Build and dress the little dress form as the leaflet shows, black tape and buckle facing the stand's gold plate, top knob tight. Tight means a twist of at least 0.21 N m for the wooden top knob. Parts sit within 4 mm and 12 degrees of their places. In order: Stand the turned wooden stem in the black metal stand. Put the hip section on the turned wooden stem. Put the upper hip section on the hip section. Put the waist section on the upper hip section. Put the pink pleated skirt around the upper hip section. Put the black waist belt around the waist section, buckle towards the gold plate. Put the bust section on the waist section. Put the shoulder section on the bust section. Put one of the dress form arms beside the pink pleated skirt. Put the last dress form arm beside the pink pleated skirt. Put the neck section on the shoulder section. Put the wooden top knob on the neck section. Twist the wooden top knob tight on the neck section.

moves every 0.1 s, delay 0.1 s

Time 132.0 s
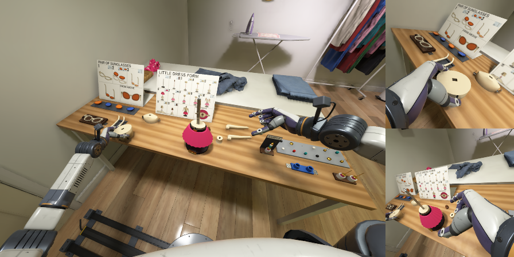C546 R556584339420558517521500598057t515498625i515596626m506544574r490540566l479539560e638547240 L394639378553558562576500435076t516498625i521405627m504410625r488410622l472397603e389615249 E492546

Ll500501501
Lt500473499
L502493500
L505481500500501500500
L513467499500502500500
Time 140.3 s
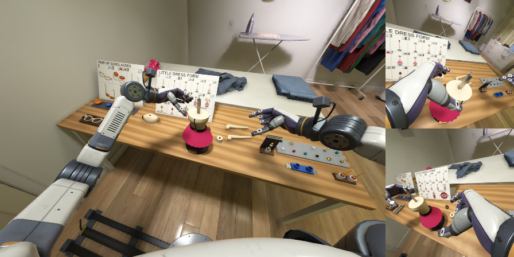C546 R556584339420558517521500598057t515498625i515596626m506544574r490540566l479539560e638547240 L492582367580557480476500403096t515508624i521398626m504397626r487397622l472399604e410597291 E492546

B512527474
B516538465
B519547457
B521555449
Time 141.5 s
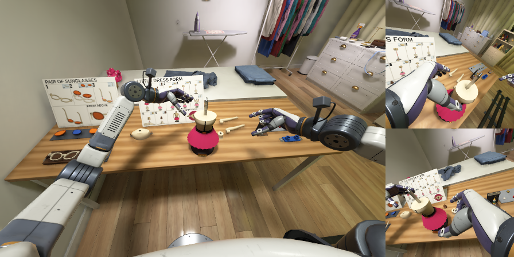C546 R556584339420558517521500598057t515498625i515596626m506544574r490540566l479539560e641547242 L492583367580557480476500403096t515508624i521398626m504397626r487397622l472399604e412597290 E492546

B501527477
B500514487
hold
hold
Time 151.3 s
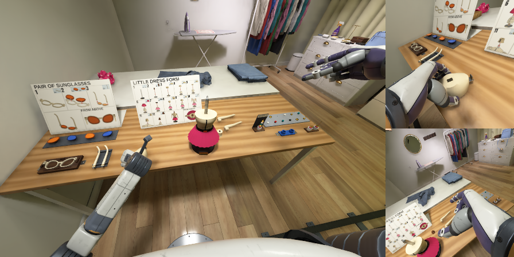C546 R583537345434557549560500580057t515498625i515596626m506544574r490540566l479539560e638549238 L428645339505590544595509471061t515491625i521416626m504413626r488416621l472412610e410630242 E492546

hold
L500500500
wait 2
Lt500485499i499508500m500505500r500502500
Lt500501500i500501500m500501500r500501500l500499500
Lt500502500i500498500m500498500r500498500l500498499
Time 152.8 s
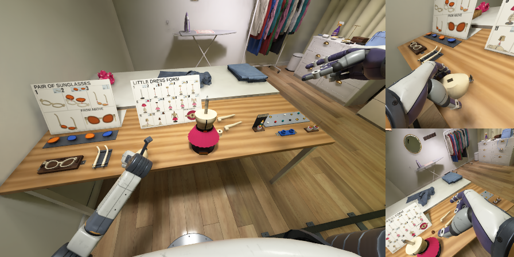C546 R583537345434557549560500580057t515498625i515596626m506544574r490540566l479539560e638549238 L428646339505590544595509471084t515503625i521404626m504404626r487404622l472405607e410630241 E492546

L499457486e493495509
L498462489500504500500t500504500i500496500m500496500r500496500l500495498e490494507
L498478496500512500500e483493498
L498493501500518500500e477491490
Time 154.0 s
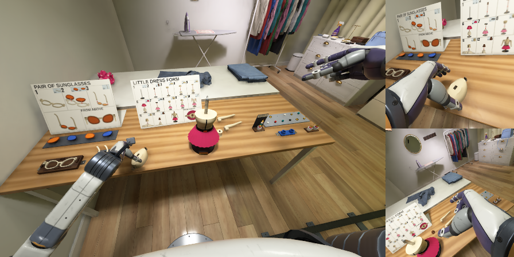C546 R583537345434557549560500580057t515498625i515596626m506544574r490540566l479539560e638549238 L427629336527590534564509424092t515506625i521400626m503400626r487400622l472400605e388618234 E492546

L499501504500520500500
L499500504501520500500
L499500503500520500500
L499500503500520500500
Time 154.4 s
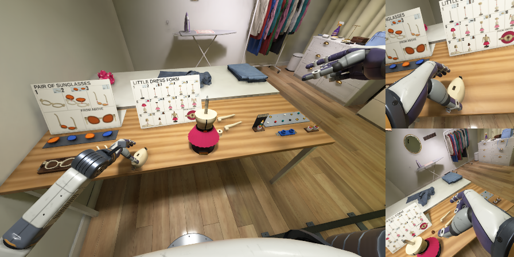C546 R583537345434557549560500580057t515498625i515596626m506544574r490540566l479539560e638549238 L428630337536590525540509409092t515506625i521400626m504400626r487400622l472400605e378609232 E492546

L499501503500521500500
L499501503500520499500
L499501503500520499500
L500500503500520500500
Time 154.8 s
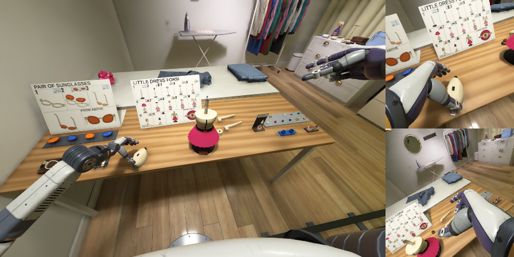C546 R583537345434557549560500580057t515498625i515596626m506544574r490540566l479539560e638549238 L427630338542590514513509401092t515506625i521400626m504400626r487400622l472400605e372600234 E492546

L500500504500520500500
L500500504500520500500
L499501503500521500500
L500501503500521500500
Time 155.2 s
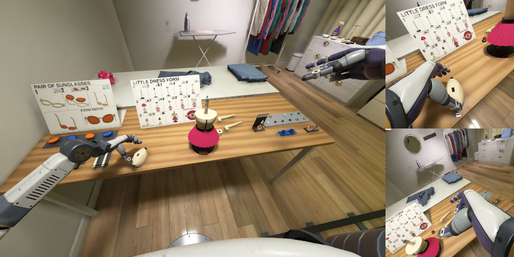C546 R583537345434557549560500580057t515498625i515596626m506544574r490540566l479539560e638549238 L427630339544590502485509402092t515506625i521400626m503400626r487400622l472400605e370595239 E492546

L501500503500520500500
L501500503500520500500
L500500503500521500500
L501500503500521500500
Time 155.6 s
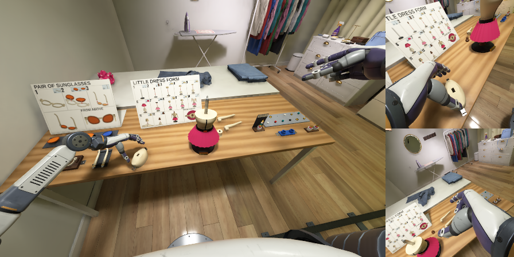C546 R583537345434557549560500580057t515498625i515596626m506544574r490540566l479539560e638549238 L427630340542590489457509410092t515506625i521400626m503400626r487400622l472400605e372596246 E492546

L501500503500520500500
L501501503500520500500
L501501504500520500500
L501500504500520500500
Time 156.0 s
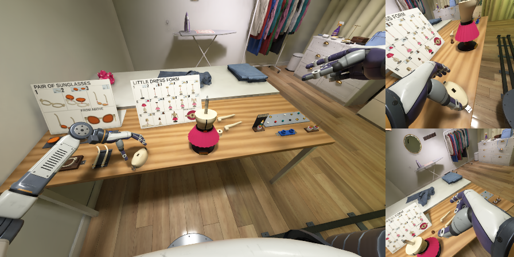C546 R583537345434557549560500580057t515498625i515596626m506544574r490540566l479539560e638549238 L428630340538590477433509426092t515506625i521400626m503400626r487400622l472400605e376598256 E492546

L501500504500520500500
L501501503500521501500
L502500503500521501500
L502500503500520500500
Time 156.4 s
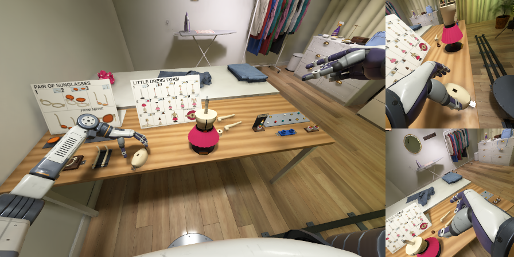C546 R583537345434557549560500580057t515498625i515596626m506544574r490540566l479539560e638549238 L428631341530590468415510448092t515506625i521400626m503400626r487400622l472400605e382597267 E492546

L501500503500520500500
L501501503500520500500
L501500504500520501500
L502501504500520501500
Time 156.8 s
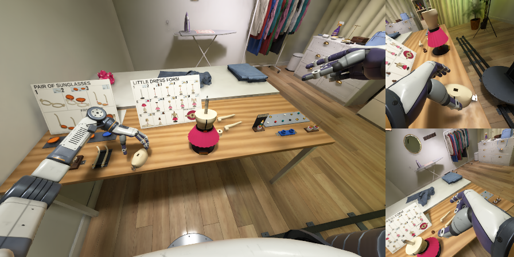C546 R583537345434557549560500580057t515498625i515596626m506544574r490540566l479539560e638549238 L428631342520590461404510474092t515506625i521400626m503400626r487400622l472400605e389594278 E492546

L502501503500520501500
L502501503500521500500
L502501503500521500500
L502502503500519500500e519482522
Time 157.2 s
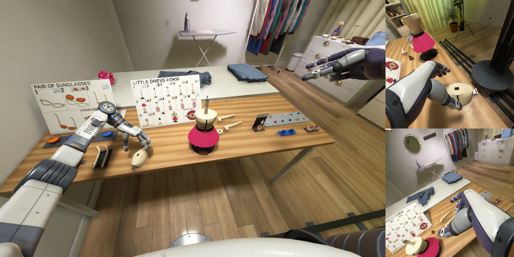C546 R583537345434557549560500580057t515498625i515596626m506544574r490540566l479539560e638549238 L428631344507590457400509503092t515506625i521400626m503400626r487400622l472400605e397590288 E492546

L501503503500516500500
L500502502500511501500
L501502501500506501500
L500501500
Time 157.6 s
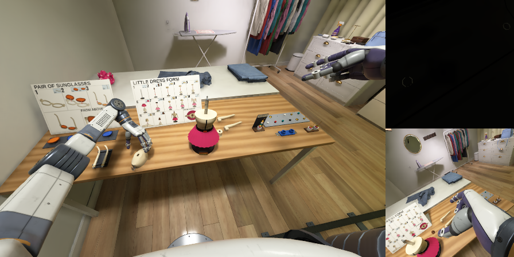C546 R583537345434557549560500580057t515498625i515596626m506544574r490540566l479539560e638549238 L428632345498590457404509525092t515506625i521400626m503400626r487400622l472400605e404584296 E492546

hold
hold
hold
hold
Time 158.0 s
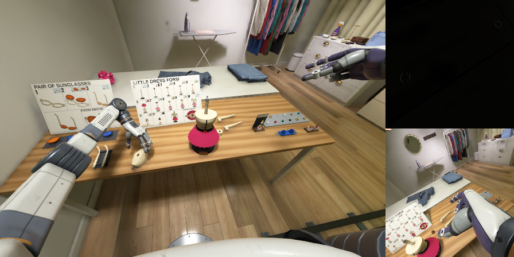C546 R583537345434557549560500580057t515498625i515596626m506544574r490540566l479539560e638549238 L428633345496590457404509527092t515506625i521400626m503400626r487400622l472400605e405584296 E492546

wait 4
L500513496501501499500
L500525493
L499530491500501500500
L499525493500501500500
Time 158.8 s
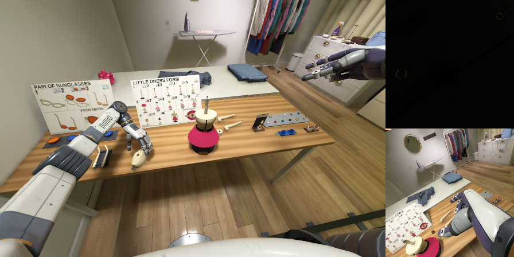C546 R583537345434557549560500580057t515498625i515596626m506544574r490540566l479539560e638549238 L428637343497591458404509528092t515506625i521400626m503400626r487400622l472400605e405586295 E492546

L500520494
L500515495
L500509498
hold
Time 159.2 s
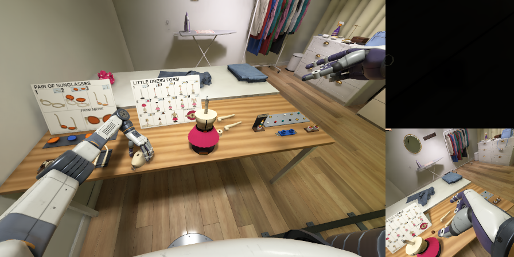C546 R583537345434557549560500580057t515498625i515596626m506544574r490540566l479539560e638549238 L428646341496590458405509529092t515506625i521400626m503400626r487400622l472400605e405590293 E492546

L500500500
Lt500496500i500504500m501504500r500504500l500502501
hold
Lt500497500i500503500r500504500
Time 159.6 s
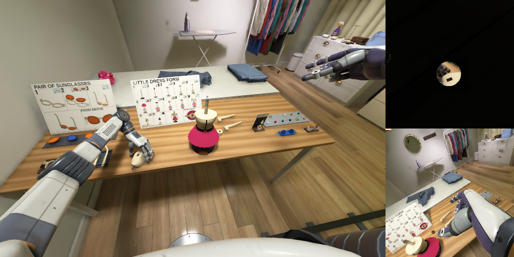C546 R583537345434557549560500580057t515498625i515596626m506544574r490540566l479539560e638549238 L428647341496591458405509529089t515505625i521402626m504401626r488401622l472400605e406590293 E492546

Lt500497500i500503500m500504500r500505500l500502501
Lt500497500i500503500
Lt500497500i500503500m500504500r500505500l500502501
Lt500497500i500503500m500504500r500505500l500503501
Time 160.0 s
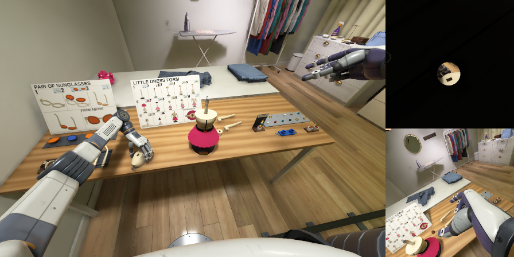C546 R583537345434557549560500580057t515498625i515596626m506544574r490540566l479539560e638549238 L428647340496591458405509529079t515500625i521406626m504406626r488407622l472403606e406590293 E492546

Lt500497500i500503500m500504500r500505500l500503501
Lt500497500i500503500m500505500r500505500l500502501
Lt500497500i500503500m500505500r500505500l500511502
Li500503500m500505500r500505500l500510502
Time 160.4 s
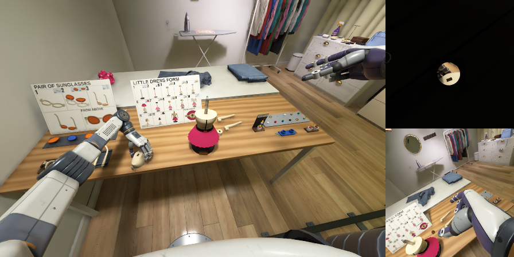C546 R583537345434557549560500580057t515498625i515596626m506544574r490540566l479539560e638549238 L428647340496591458405509529071t515497625i521410626m504411626r488413622l472406607e406590293 E492546

Lt500497500i500503500m500505500r500505500l500507501
Lt500502500i500503500m500500499r500505500l500505500
Li500503500r500505500
Li500503500r500499500l500504500
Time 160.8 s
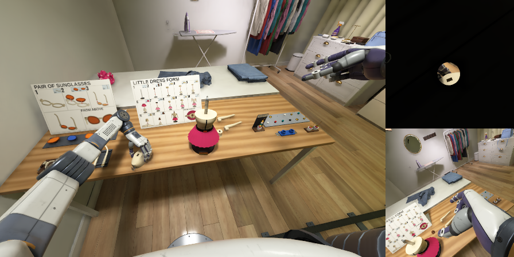C546 R583537345434557549560500580057t515498625i515596626m506544574r490540566l479539560e638549238 L428647340496591458405509529068t515497625i521414626m504414626r488419622l472417609e406590293 E492546

Lt499501500i500503500l500504500
Li500504500l500504500
Lt500495500i500501500m500501500r500501500l500496500
Lt501483500i500506499m500505500r500502500
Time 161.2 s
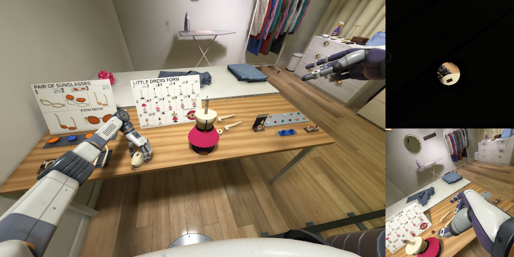C546 R583537345434557549560500580057t515498625i515596626m506544574r490540566l479539560e638549238 L428647341496591458405509529069t515499625i521417626m504413625r488418622l472423609e406590293 E492546

Lt501472499i500512499m500507500r500503499
Lt501472498i500515498m500507499r500504499
Lt501471497i500518498m500509499r500505499l500502500
hold
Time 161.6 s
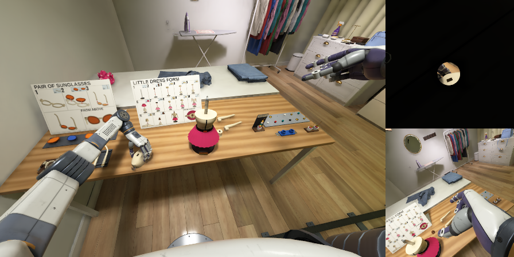C546 R583537345434557549560500580057t515498625i515596626m506544574r490540566l479539560e638549238 L428647341496591458405509529063t516494625i521416625m504416625r487419621l472418609e406590293 E492546

hold
L502488501500499500500
L506473502500498500500e488493498
L515459505500495500500e485487498
L524454507500492500500e486484500
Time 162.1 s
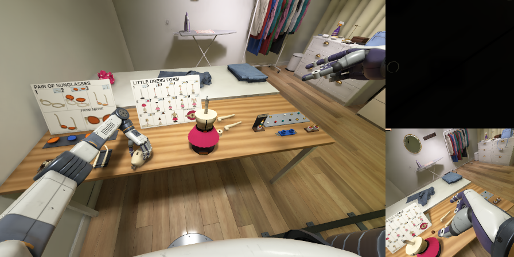C546 R583537345434557549560500580057t515498625i515596626m506544574r490540566l479539560e638549238 L429642341496591458404509527063t516495625i521417625m504416625r487420621l472420609e403589293 E492546

L531453508500488499500e489487501
L534454509500485499500
L536455509499483499500
L536455509500481500500
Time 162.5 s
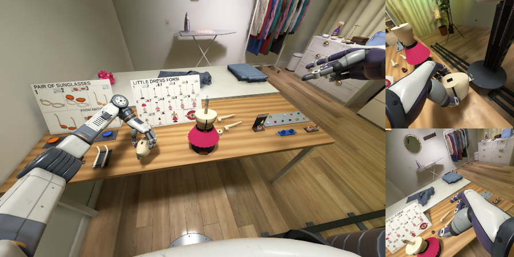C546 R583537345434557549560500580057t515498625i515596626m506544574r490540566l479539560e638549238 L440623344503591458401509513063t516495625i521417625m504416625r487420621l472420609e399584292 E492546

L534456508500480500500
L531458507500479499500t499471497i499517498r501504500
L528460506500479499500
L526462505500479499500e491491498
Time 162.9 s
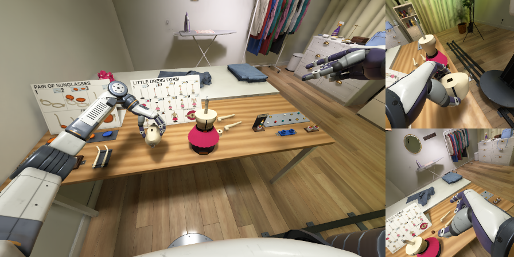C546 R583537345434557549560500580057t515498625i515596626m506544574r490540566l479539560e638549238 L455605348514591460401509486063t516495625i521417625m504416625r487420621l472420609e397582292 E492546

L525463504500480499500
L525464504500480499500
L525465504500479499500
L523466504500479499500
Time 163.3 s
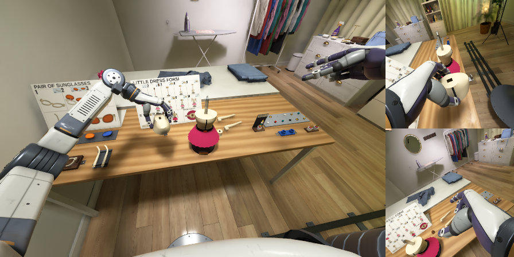C546 R583537345434557549560500580057t515498625i515596626m506544574r490540566l479539560e638549238 L466590350525590466410510459063t515495625i521417625m504416625r488420622l472420609e394578292 E492546

L523468504500479499500
L523470504500479500500
L524471505500480500500
L525472506500480500500
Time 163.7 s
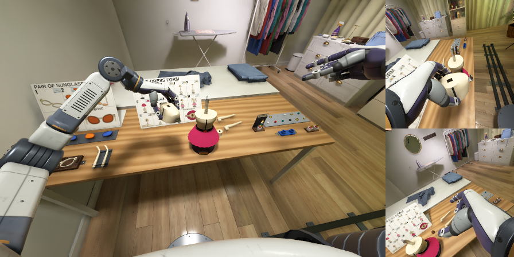C546 R583537345434557549560500580057t515498625i515596626m506544574r490540566l479539560e638549238 L476577352535590475426510434063t515495625i521417625m504416625r488420622l472420609e393573293 E492546

L526474506500479499500
L526475506500479499500t501471496r500504500
L527478507500480500500
L529480508500480500500e517476514
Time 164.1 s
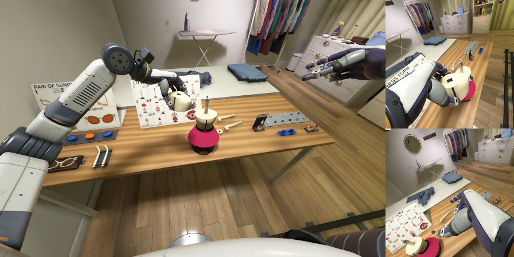C546 R583537345434557549560500580057t515498625i515596626m506544574r490540566l479539560e638549238 L486566355541590486448511415063t515495625i521417625m504416625r488420622l472420609e396566297 E492546

L531483509500479500500
L533486511500479500500
L535492512500480500500
L535497512501481500500
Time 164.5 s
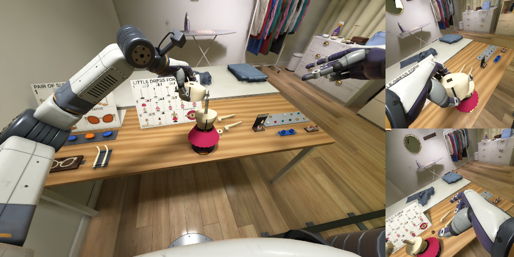C546 R583537345434557549560500580057t515498625i515596626m506544574r490540566l479539560e638549239 L498559359543590497473510404063t515495625i521417625m504416625r487420622l472420609e405557303 E492546

L530506511501485500500
L522512509500489500500
L512510505
L503504501500498500500
